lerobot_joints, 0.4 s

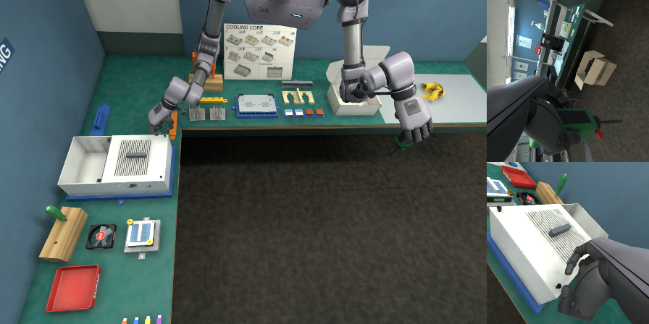R joints -7 12 104 -17 -78 60, 405 -407 166, -1 5 -100, 57 -82 -5, 8, tips 16 30 109, 22 63 110, 5 44 74, -11 40 66, -27 38 59. L joints 21 21 122 -17 -109 -10, 452 469 459, -15 55 -82, -97 -25 0, 35, tips 15 -22 124, 23 -72 126, 5 -72 125, -13 -72 121, -32 -68 109. Torso joints 698. Base. Camera 1070 -18 1067, -55 -2 -84, -16 98 8
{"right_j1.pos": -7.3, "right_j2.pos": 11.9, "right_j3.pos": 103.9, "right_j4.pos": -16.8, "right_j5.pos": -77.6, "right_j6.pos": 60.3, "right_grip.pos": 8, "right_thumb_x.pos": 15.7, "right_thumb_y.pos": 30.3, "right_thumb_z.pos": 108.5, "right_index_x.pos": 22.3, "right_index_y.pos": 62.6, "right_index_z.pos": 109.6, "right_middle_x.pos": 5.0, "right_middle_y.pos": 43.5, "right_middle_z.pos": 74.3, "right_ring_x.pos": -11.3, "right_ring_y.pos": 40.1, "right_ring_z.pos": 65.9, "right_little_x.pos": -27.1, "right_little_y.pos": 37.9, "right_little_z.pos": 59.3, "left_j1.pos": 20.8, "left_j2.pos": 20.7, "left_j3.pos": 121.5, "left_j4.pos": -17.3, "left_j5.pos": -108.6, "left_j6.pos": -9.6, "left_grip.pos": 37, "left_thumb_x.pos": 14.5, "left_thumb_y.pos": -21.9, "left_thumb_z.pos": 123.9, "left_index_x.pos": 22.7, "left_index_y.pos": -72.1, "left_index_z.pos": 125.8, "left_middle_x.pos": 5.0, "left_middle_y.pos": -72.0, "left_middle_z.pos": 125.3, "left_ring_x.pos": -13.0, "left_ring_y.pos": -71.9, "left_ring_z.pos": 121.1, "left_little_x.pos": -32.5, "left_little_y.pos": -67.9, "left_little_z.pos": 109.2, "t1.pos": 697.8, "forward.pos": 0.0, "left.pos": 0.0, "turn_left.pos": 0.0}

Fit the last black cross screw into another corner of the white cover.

{"right_j1.pos": -7.1, "right_j2.pos": 12.3, "right_j3.pos": 106.0, "right_j4.pos": -16.2, "right_j5.pos": -80.0, "right_j6.pos": 59.7, "right_grip.pos": 8, "right_thumb_x.pos": 15.6, "right_thumb_y.pos": 30.5, "right_thumb_z.pos": 108.5, "right_index_x.pos": 22.5, "right_index_y.pos": 62.1, "right_index_z.pos": 109.6, "right_middle_x.pos": 5.0, "right_middle_y.pos": 43.5, "right_middle_z.pos": 74.4, "right_ring_x.pos": -11.4, "right_ring_y.pos": 40.4, "right_ring_z.pos": 65.6, "right_little_x.pos": -27.1, "right_little_y.pos": 37.9, "right_little_z.pos": 59.4, "left_j1.pos": 21.0, "left_j2.pos": 20.6, "left_j3.pos": 121.5, "left_j4.pos": -17.4, "left_j5.pos": -108.6, "left_j6.pos": -9.8, "left_grip.pos": 21, "left_thumb_x.pos": 21.6, "left_thumb_y.pos": -73.9, "left_thumb_z.pos": 95.8, "left_index_x.pos": 20.7, "left_index_y.pos": -42.0, "left_index_z.pos": 114.8, "left_middle_x.pos": 5.0, "left_middle_y.pos": -54.1, "left_middle_z.pos": 118.4, "left_ring_x.pos": -13.0, "left_ring_y.pos": -64.9, "left_ring_z.pos": 119.5, "left_little_x.pos": -36.4, "left_little_y.pos": -65.7, "left_little_z.pos": 108.7, "t1.pos": 697.8, "forward.pos": 0.2, "left.pos": -0.1, "turn_left.pos": 0.0}
